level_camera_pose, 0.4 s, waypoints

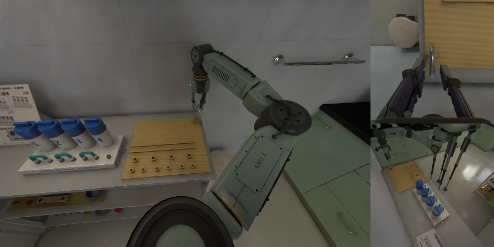R 67 397 534, 0 100 0, -100 0 -8, 28. Base. Head -5 45. Camera 549, 0 71 71, 100 0 0
R517599383500600500400500492028 B500500500 E500500

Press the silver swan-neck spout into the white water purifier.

R517600383500600500400500492000
